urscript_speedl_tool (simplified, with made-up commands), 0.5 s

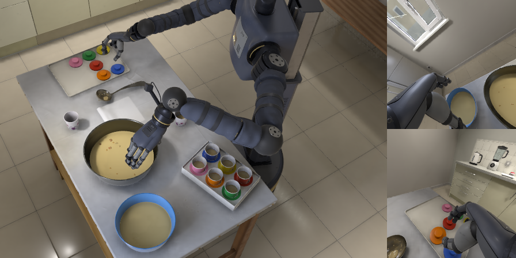R -261 1398 1414, -32 90 -29, -83 -12 54, 41, tips 15 19 125, 24 75 126, 6 75 125, -10 40 66, -22 39 60. L -70 1185 777, 0 100 0, 76 0 65, 96, tips 15 12 123, 21 -106 124, 4 -106 125, -13 -107 122, -28 -104 102. Base. Camera 1522, 6 80 59, 100 -8 0

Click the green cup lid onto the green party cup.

right: speedl(in_tool([-0.026, 0.105, 0.017, 0.23, -0.26, -0.58]), a=5)
right: rq_move(146)
right: set_thumb([0.000, 0.000, 0.000])
right: set_index([0.000, 0.000, 0.000])
right: set_middle([0.000, 0.000, 0.000])
right: set_ring([0.000, 0.000, 0.000])
right: set_little([0.000, 0.000, 0.000])
left: speedl(in_tool([0.000, 0.000, 0.000, 0.00, 0.00, 0.00]), a=5)
left: rq_move(0)
left: set_thumb([0.000, 0.000, 0.000])
left: set_index([0.000, 0.000, 0.000])
left: set_middle([0.000, 0.000, 0.000])
left: set_ring([0.000, 0.000, 0.000])
left: set_little([0.000, 0.000, 0.000])
set_base([0.000, 0.000, 0.000])
